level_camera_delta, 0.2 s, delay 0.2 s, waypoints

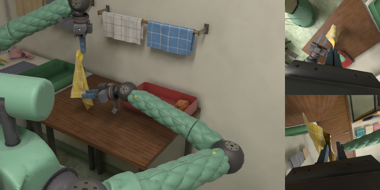R -244 721 1307, -92 24 31, -32 0 -95, 26. L -252 521 1356, 0 100 0, 1 0 100, 2. Camera 903, 1 48 88, 100 -2 0

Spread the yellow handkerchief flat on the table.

R485504503501500501500 L500499500500498500501
